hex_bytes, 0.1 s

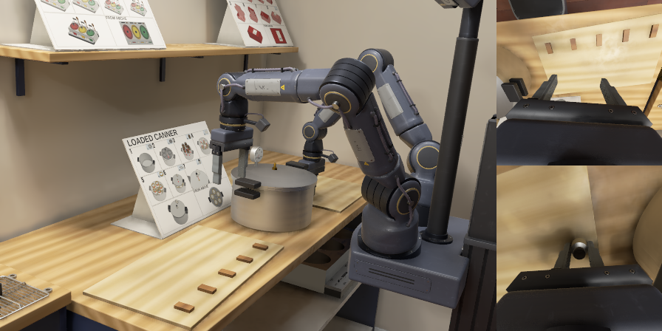R 255 578 1886, 0 100 -1, -62 0 -79, 31. L -21 381 1344, 0 100 0, -63 0 -78, 84. Base. Camera 613, 2 25 97, 100 -7 0

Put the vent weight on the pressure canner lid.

800800710800800800D428008008008008008003CF800800800
